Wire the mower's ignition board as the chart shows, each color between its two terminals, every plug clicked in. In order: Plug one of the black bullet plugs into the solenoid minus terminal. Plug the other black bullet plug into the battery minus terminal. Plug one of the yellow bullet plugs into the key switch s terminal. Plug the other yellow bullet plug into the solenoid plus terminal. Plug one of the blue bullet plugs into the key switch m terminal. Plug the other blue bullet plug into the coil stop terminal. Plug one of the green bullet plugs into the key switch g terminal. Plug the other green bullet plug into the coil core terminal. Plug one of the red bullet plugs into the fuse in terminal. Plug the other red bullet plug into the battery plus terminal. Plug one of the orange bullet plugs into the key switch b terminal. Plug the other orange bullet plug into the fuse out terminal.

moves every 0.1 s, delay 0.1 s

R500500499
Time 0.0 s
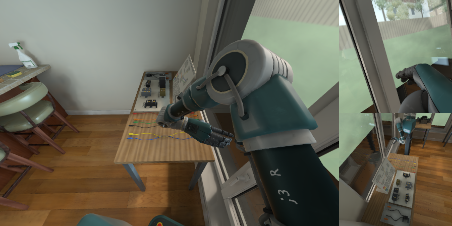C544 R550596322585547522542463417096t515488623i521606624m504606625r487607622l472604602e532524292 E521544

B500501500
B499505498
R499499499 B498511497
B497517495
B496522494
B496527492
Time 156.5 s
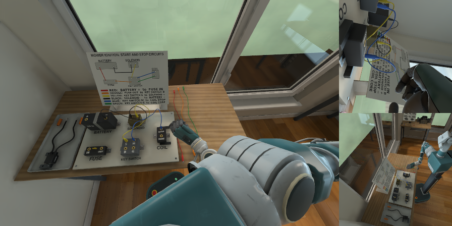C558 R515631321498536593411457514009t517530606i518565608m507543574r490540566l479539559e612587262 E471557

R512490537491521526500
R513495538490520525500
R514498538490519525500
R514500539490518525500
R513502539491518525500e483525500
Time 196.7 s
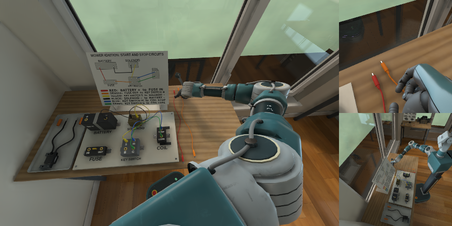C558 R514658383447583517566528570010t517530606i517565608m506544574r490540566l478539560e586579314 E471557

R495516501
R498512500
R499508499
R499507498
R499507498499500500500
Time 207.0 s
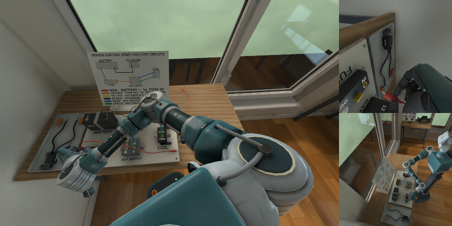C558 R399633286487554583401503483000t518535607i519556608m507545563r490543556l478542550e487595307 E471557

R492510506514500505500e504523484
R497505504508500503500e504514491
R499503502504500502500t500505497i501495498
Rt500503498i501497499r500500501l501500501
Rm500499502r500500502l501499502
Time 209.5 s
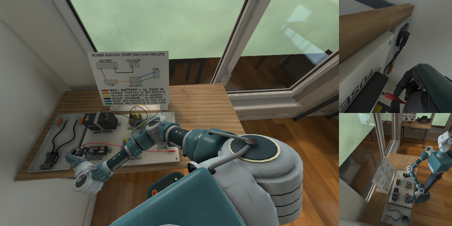C558 R395646289487535593402507484000t517536606i519556609m507545563r489543556l478542551e491610296 E471557

R501500499498500500500t504523485i504478482
R501500500495500501500t505524484i505477482e506505500
R501501500494500502500t505522486i505479484e509509498
R502503499496500503500t504518489i504482487m500501499r500500499l500500499
R502505499499500504500t504516490i504484488e509510495
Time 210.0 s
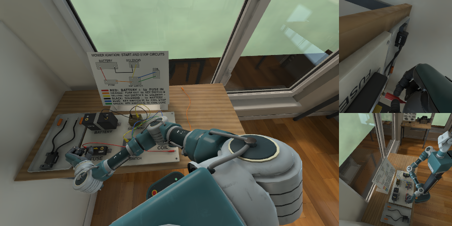C558 R395646289486541590401504483000t516536607i518556609m507545563r489543556l478542551e494612296 E471557

R501507499499500504500t504518489i504482486e509512493
R501508499499500503500t505521487i505480484e509512492
R501508499500500503500t505523485i505478482m500499500l500500501e508510493
R502508499500500502500t506523484i506477481e507507494
R501508499
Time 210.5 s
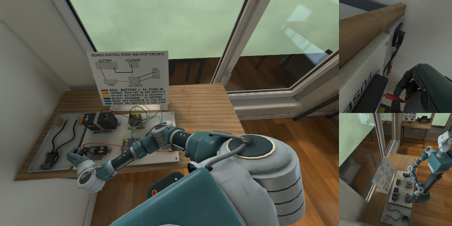C558 R395647289483541590401497483000t515536606i519556609m507545562r490543555l478542550e497617293 E471557

R501507500t507523485l501500500
hold
hold
R500501499t505518489i504482486
R500500499t502506497i502493496e502505495
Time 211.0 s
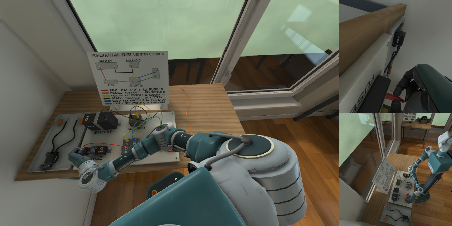C558 R395648289483541590402497483000t515536606i518556609m507545562r490543555l478542551e498617292 E471557

R499499498t500499500i500501500l499500500e504507492
R500499496l499500500e504507491
R501498490t499498500i499502500l500500501e501505492
R503495483t500497500i499503500l501500500e498504492
R504488477t500494500i499507500m500499502r500499502l501500501e496502492
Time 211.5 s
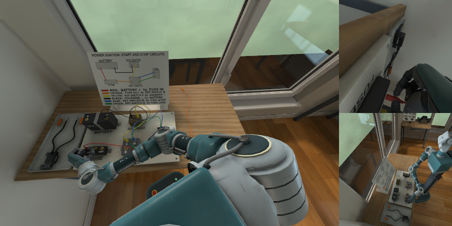C558 R396647287483541589401497483001t515535606i518557609m507545562r490543555l477542551e499620288 E471557

R506483476500499500500t501494501i499507499m500499506r500499504l501498503
R511485483499494497500t502497500m500500507r501497505l501498506
R517492492499488494500m500501507r500498506l501499503e513494524
R526495496498483491500m500500506r500499504l501498503e522489538
R534494494497479489500r500500504l501499503e529486541
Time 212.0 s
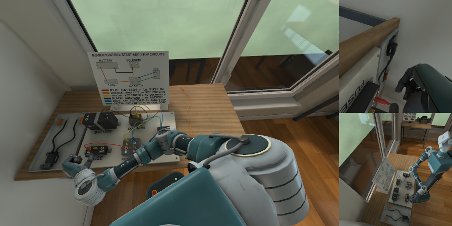C558 R401642279475543587404502472010t517529606i517565608m507544570r490540562l478540555e504619295 E471557

R541491490496478486500m500499503r500501503l501499503e532483540
R545491487495478483500r500500502e529479538
R547492485495479481500r500500502l500500501e523477535
R548494484495481479500l500500501e517476530
R550495484495483477500e512476525
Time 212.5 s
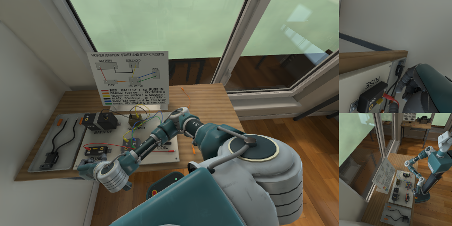C558 R422638272459559569425522437010t517529606i517565608m507543574r490540566l479539559e517608313 E471557

R550497485496484476500e509476522
R551499488497485476500e507476520
R551500492497485475500e507477518
R551501497498486474500e508477518
R550501502498486474500e510477516
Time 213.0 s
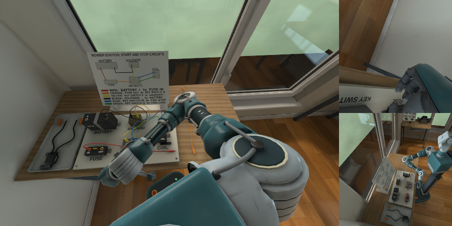C558 R449638265470578554460541418010t517529606i517565608m507543574r490540566l479539559e521597323 E471557

R549503509498487474500
R548505515498488473500
R546506521497489471500
R543508525495490470500
R537510528492492471500
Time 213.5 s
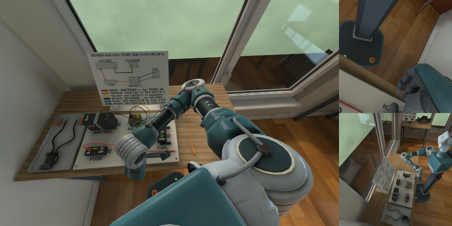C558 R475640272498589546501546411010t517529606i517565608m507543574r490540566l479539559e529586330 E471557

R531512528489495472500
R523512525487498475500
R517512520487500479500
R511511513489501485500
R507509508492501490500
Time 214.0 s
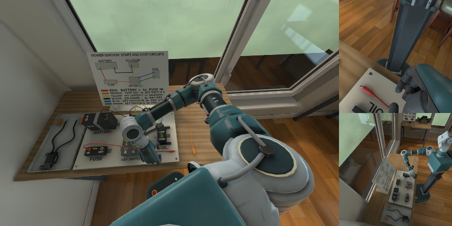C558 R490646284534590528523521405010t517529606i517565608m507543574r490540566l479539559e535585330 E471557

R503505503496501494500
hold
R499499499500500500500
hold
hold
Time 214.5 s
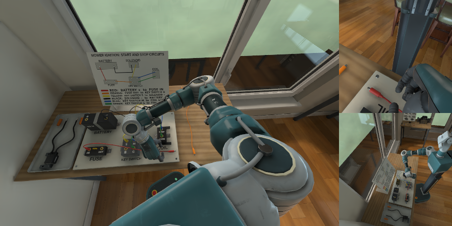C558 R491648286540589522523513404010t517529606i517565608m507543574r490540566l479539559e535586330 E471557

R506504499t500502500i500497499
R513508499500499500500t501503499i501496498r500500499
R519510499500498500500t500502500i500498500r499500500
R520511499t501503499i501497499r500500499
R517513499t501507497i501493497m500500497r500500497l500501498
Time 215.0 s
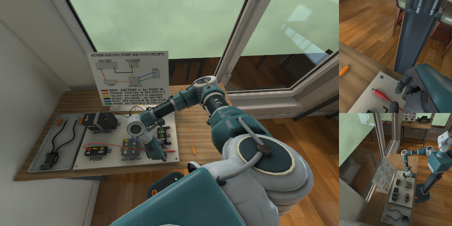C558 R497651286539589523525513404006t517532606i518562607m507543574r490540566l479539559e541587329 E471557

R512514498500499500500t500499500i500499500m499500500r501500500l500501500
R507513499t499498501i499502501r500500501l500500501
R503511499t499496502i499504502
R501510499t500499501
R500508498
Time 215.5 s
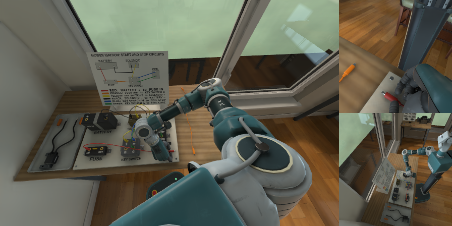C558 R502658286539589523525514404005t517532606i518561607m506543574r490540566l478539560e544589328 E471557

R499505499
hold
Ri500501501
Rt499499501
Rt499502501i500499501
Rt499504501i500496501
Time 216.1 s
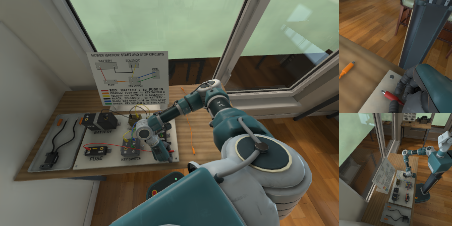C558 R501659286539589523526513404004t518533606i518561607m506543574r490540566l478539560e543590328 E471557

Rt500502500
Rt500498500i500496501
Rt500498499i499500500
Rt500502498i500499499m500500499r500500499l501500499
Rt501505497i501497498m501500497r500500497l501500497
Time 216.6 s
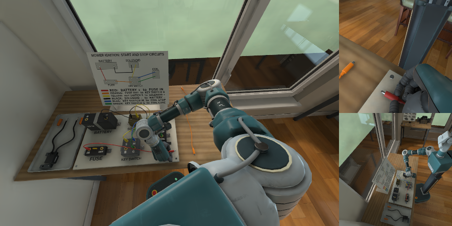C558 R501659286539589523526513404001t517534606i518558607m506543574r490540566l479539560e544590328 E471557

Rt501505498i501496498
R500501499t501505498i501495498m500500497r500500497l501500497
Rm500500497r500500497l501500497
Rm500500497
Rm500500497r500500497l500500498
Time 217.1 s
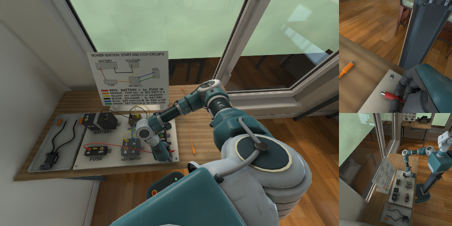C558 R502659286539589523525513404000t518536605i519557607m506543569r490540561l479539555e544590328 E471557

Rm500500497r500500497l500500498
R500500499m500500497l500500498
R500496499
R500491499i500495498m500501498r500501498l500501498
R499484498t500504499m500501498
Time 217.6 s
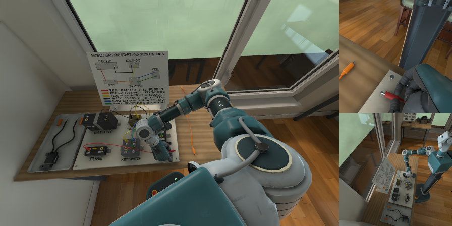C558 R502658286539589523525513404000t518536605i519557607m507544565r490540558l479539553e544589328 E471557

R499479498501501500500t500502500i500497499l500501499
R496475497501504505500t500501500i500498499m500500501r499502500l500501500
R493474495501508510500m500500502r499501501l500501501
R488468493502510516500r499501502l500500502
R482463491503509519500t500502499i500497498m500500502r500500502
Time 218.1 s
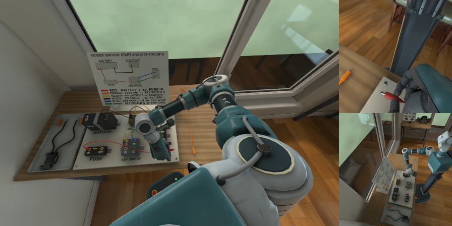C558 R498645284529593521514518403000t517536606i518557607m507544565r490542558l478541552e550584329 E471557

R472458491503506523500i500497499
R462457492504502525500
R453459496506500525500t501503499i501496498m500500499r500500499e489484508
R448463500506500524500t501504499r500501498l500501499
R445467505506500523500t501505498i501495497m500501498l500501498
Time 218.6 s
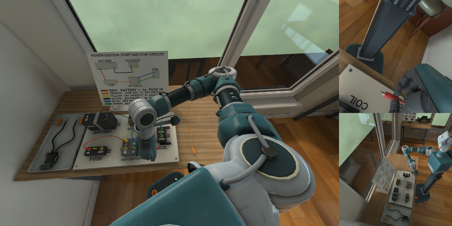C558 R476623283489595529499529404000t518536606i519557608m507544565r490542558l478541553e547576333 E471557

R444471507507499522500m500501498r500501498
R441474510507499522500t500506498i501494497
R439478512507500521500
R438482514506501521500m500500499
R437487516506501520500
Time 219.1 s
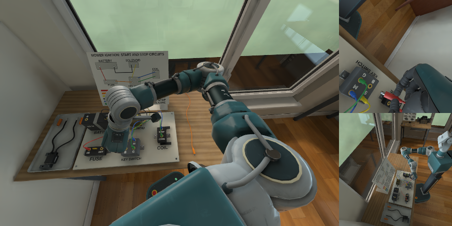C558 R444610289455581539486537408000t517536606i519557608m507545563r490543556l478541552e534574334 E471557

R436491518507502520500
R436494520507503519500
R438498523507504519500
R440501526506506519500
R443506530504508520500
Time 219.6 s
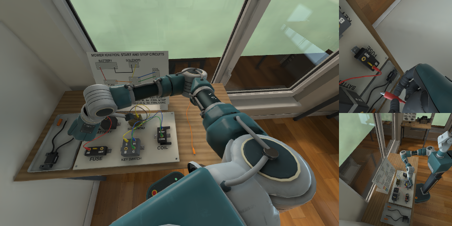C558 R411606301435557551467539414000t517536606i519557608m507545563r490543556l478541552e521580331 E471557

R447510534502511520500
R456516537497514520500
R465520537492515520500
R475523531489514518500
R483522522489513516500
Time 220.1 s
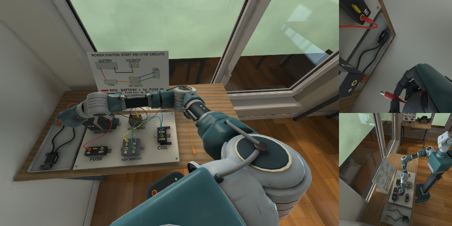C558 R390613320433539563438516424000t517537606i519557608m507545563r490543556l478541552e516597321 E471557

R489519513491510512500
R494516507494507508500
R497510503497503504500t501504498l500500499
Rt501502499i501496497
Ri501497498m500499502r500500501l501500501
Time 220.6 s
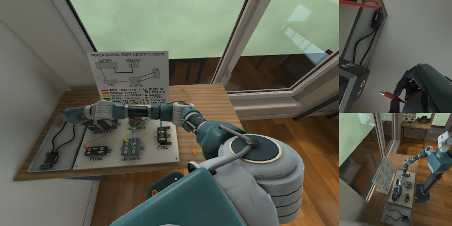C558 R386619325435538566429500430000t518536606i519557608m507545563r490543556l478541551e516607314 E471557

Rt500502499m500499503r500499502
Rl501499502
Ri500497498m500500502r500499502
R500506498t500504498i500495497
R500517496502500499500t501505498i501494497m500500499r500501499l500501499
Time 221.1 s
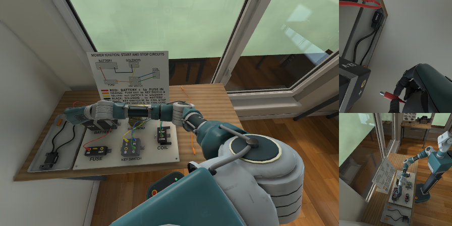C558 R387620325435538566429500430000t518536606i519557608m507544566r490542559l479540553e516607314 E471557

R500523495m500501498r500501498
R500519496m500501497
R500513498i501494496r500501498l500500499
R500509499
R500506499
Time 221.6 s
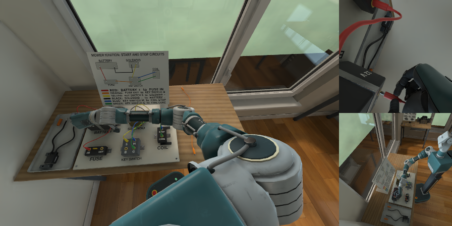C558 R387629324435537567429502430000t518536606i519557608m507545563r490543556l478541551e516611311 E471557

R500504498
Rt501507497i501493496
Rt501508496i501492495
Rt502510495i502490494
hold
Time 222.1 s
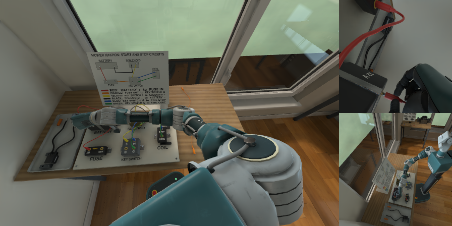C558 R387629324435537567429502430000t517536606i519557608m507545563r490543556l478541551e516611311 E471557

Rt502511495i502489493
Rt502512494i502488492
hold
hold
Rt503518490i504483488
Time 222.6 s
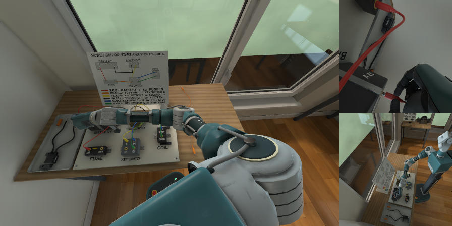C558 R387629324435537567429502430000t517536606i518557608m507545563r490543556l478541551e516611311 E471557

Rt504522486i505479484
R499501500496500499500t504523485i505479483
R499501500492500498500i505478483
R500503500493500499500
R500506499496500501500
R501508498497500502500
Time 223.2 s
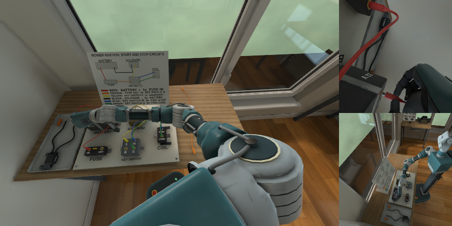C558 R386629324435542563429496430000t517536606i519556608m507545563r490543556l478541551e516609312 E471557

R501510498496500502500
R501510499497500502500
R500511499498500501500
R500510499498500500500
hold
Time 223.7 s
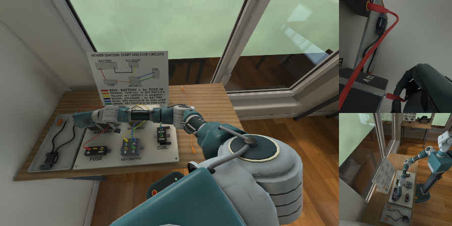C558 R386631324433542561429490430000t514537606i519557609m507545563r490543556l478541551e516610312 E471557

R501508499t508522486i506478481
hold
hold
R499505499
hold
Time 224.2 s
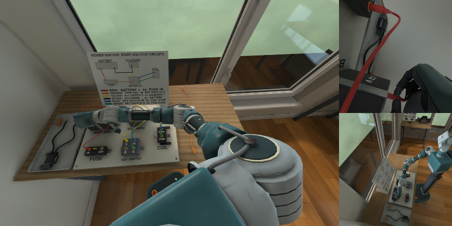C558 R386632324433543561429490430000t515537606i518557608m507545563r490543556l478541551e517610312 E471557

R498504499
R498504500
hold
hold
R499502499t504512495i503487492
R500500499t499500500i500499500
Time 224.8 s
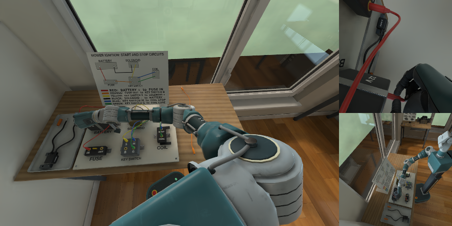C558 R386632325433543561429490430000t515537605i518557608m507545563r490543556l478541551e516609313 E471557

R500500498t500499500i500501500
R502499497t500498500i500502500
R506498493t501498500i500503500
R511494488t500497500i499503500
R516488483t501494500i499506499m500499504r500498503l500500502
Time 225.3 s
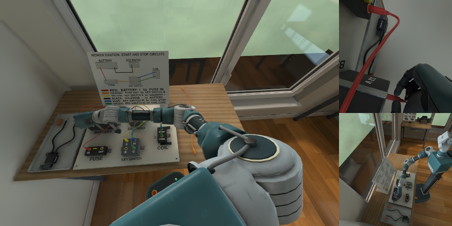C558 R388631323434544561429490430002t515535606i518559609m507545563r490543556l478541551e520611311 E471557

R518481482500501501500t502496501m500500506r500499503l500499503
R517474488494502502500t502497501m500500506r500498507l501498506
R516470495488503503500m500500506
R519466500483504503500t501499500m500499505r500500504l500500503
R525463502480506504500r500500502l500500502
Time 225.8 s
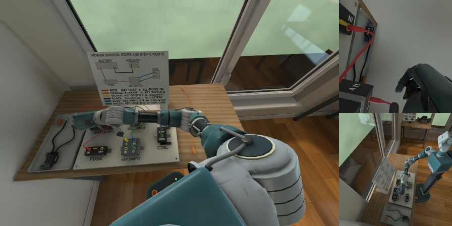C558 R397620317434548558428480434009t517530607i518565608m507544571r490541563l479539557e527613311 E471557

R535460506477508505500r500500502l500500502
R543462511474510505500m500500501
R549467516473511504500r500499501
R551474518474513504500r500499501
R552480520476514503500e537506489
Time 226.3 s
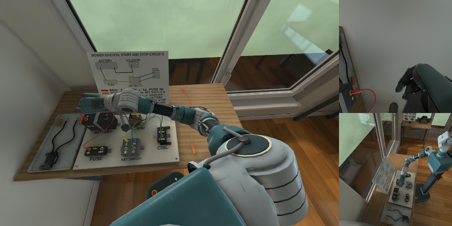C558 R418601323438566543422450463010t517529606i518565608m507544574r490541565l478539559e543615310 E471557

R553485520477515503500
R555489522479517502500
R556493523480518501500
R556496523481519501500
R555499523482520501500
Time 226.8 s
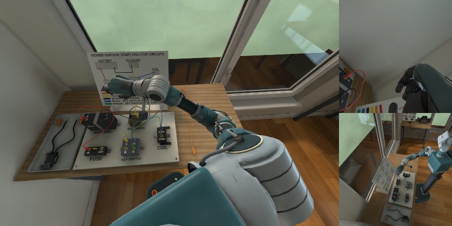C558 R447595334445578531420440508010t517529606i518565608m507544574r490540566l478539559e563615302 E471557

R556502524483522500500
R557504526483524500500e530498480
R556506526484525500500e525499480
R554508525485525499500e521498482
R552510525485525499500
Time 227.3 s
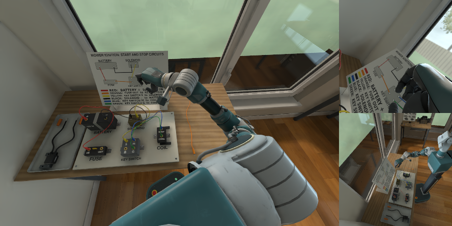C558 R477597347456586526434449556010t517529606i518565608m507544574r490540566l478539559e578614292 E471557

R551512526485525500500
R551515528486527501500
R551518529486528501500
R548521529486528502500
R545523530486528503500
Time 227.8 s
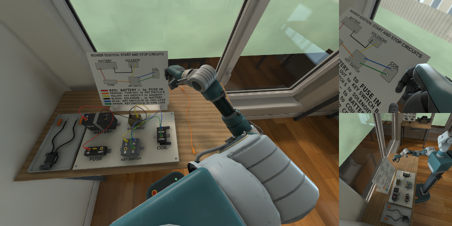C558 R504605361465591521470468590010t517529606i518565608m507544574r490540566l478539559e582615286 E471557

R541527530487528504500
R538530531488528504500
R535534531489529504500
R530538531489530504500
R525543531491531504500
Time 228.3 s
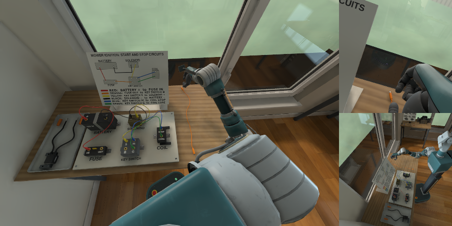C558 R524620376467593517519490598010t517529606i518565608m507544574r490540566l478539559e575620285 E471557

R520546530493531505500
R514546527495530505500
R508544524498529505500
R502539519500525505500
R498533514501521504500e473507502
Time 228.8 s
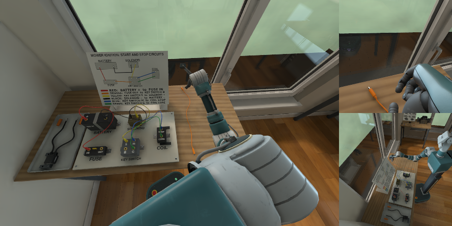C558 R533642391468592524566503575010t517529606i518565608m507544574r490540566l478539559e558627287 E471557

R497526510502516503500
R496518507502511502500
R497510503501506501500
R498503500
hold
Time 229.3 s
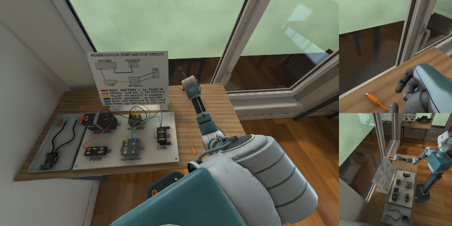C558 R532652395470590532580505559010t517529606i518565608m507544574r490540566l478539559e551628287 E471557

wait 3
R500499499
hold
hold
R496503505t500501500i500499500
R492508510t501506498i501494498m500500499r500500498l501500499
R489512513t500502500i500499500m499500500r499500500l501500500
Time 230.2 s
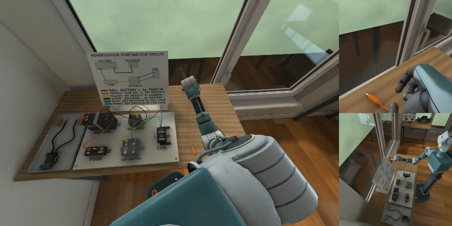C558 R531654397470590532580505559009t517530606i518564608m507544574r490540566l478539559e549628289 E471557

R489513514t501506498i501494498m500500499r500500499l500500499
R490514511t500499501i500501501m500500501r500500501l500500501
R493514508t500501499i500497499m500500501
R496513504t499497501i499502501
R498510501
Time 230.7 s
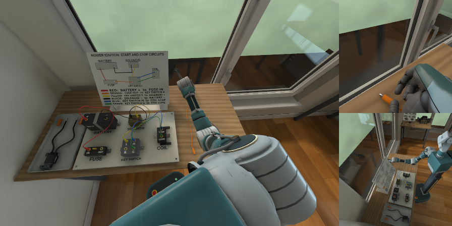C558 R526661403470590532580505559003t518534605i518560607m506543574r490540566l479539559e545626293 E471557

R499509499
R500508499
R500505499
hold
hold
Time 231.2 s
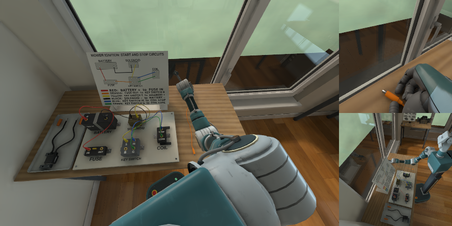C558 R526665403470590533580505559006t517532606i518562607m506544574r490540566l479539559e544627292 E471557

Rt500505501i500496501
hold
Rt500504500i500496501
Rt500498499i500499500
Rt500500498i500498498m500500499
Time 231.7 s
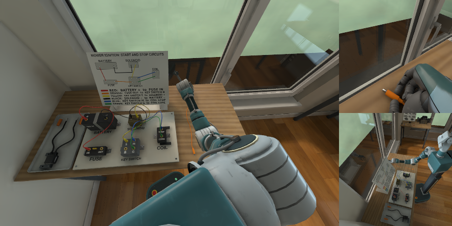C558 R526665404470590533580505559001t517535607i518559608m506543574r490540566l479539559e544627293 E471557

Rt501502497i501496497m500500497r500500497l500500498
Rt501505497i501495497
Rt501504498m500500497r500500497l501500497
Ri500496499m500500497r500500497
Rt500501500i500498500m500500497r500500497l501501498
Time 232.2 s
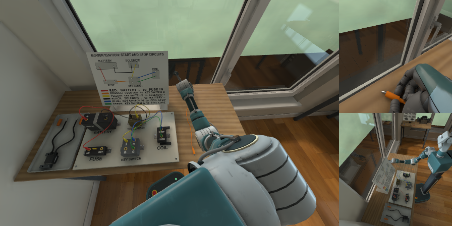C558 R526665403470590532580505559000t518535605i519557606m506544571r490540563l479539557e544627292 E471557

Ri500499500m500500497r500500497l500500498
Rt500501500m500500497r500501498l500500498
Rt500502500i500498500l500501498
R500497499l500501499
R500493499
